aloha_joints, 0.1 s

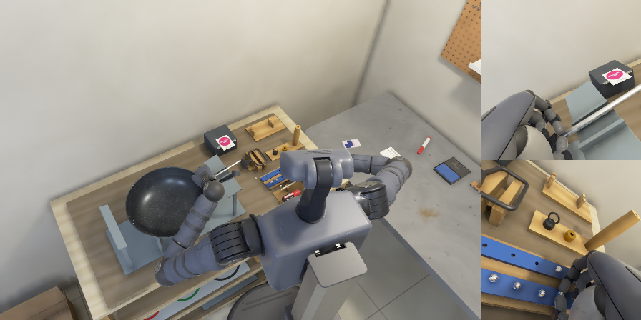R joints 46 55 -76 105 24 -58 71, 525 -256 26, 0 0 -100, 100 -7 0, 0, tips 18 37 106, 19 57 108, 7 44 68, -10 41 60, -22 40 55. L joints 15 37 -30 135 6 -84 64, 486 173 186, 30 -19 -94, -94 -25 -25, 0, tips 18 -36 107, 19 -53 108, 6 -44 65, -10 -42 57, -23 -46 100. Torso joints 731. Base. Camera -417 386 1478, 58 -22 -78, -33 -94 2
[0.265, 0.642, -0.523, 2.358, 0.103, -1.474, 1.112, 0.00, 0.018, -0.036, 0.107, 0.019, -0.053, 0.108, 0.006, -0.044, 0.065, -0.010, -0.042, 0.057, -0.023, -0.046, 0.100, 0.804, 0.958, -1.332, 1.837, 0.414, -1.004, 1.231, 0.00, 0.018, 0.037, 0.106, 0.019, 0.057, 0.108, 0.007, 0.044, 0.068, -0.010, 0.041, 0.060, -0.022, 0.040, 0.055, 0.731, 0.000, 0.000, 0.000]

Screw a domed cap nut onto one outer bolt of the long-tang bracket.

[0.265, 0.642, -0.523, 2.359, 0.103, -1.474, 1.112, 0.00, 0.018, -0.039, 0.105, 0.020, -0.050, 0.106, 0.006, -0.044, 0.065, -0.010, -0.042, 0.057, -0.023, -0.046, 0.100, 0.808, 0.961, -1.329, 1.844, 0.419, -1.011, 1.228, 0.00, 0.018, 0.039, 0.105, 0.018, 0.056, 0.107, 0.007, 0.044, 0.068, -0.011, 0.041, 0.060, -0.021, 0.040, 0.055, 0.731, 0.000, 0.000, 0.000]
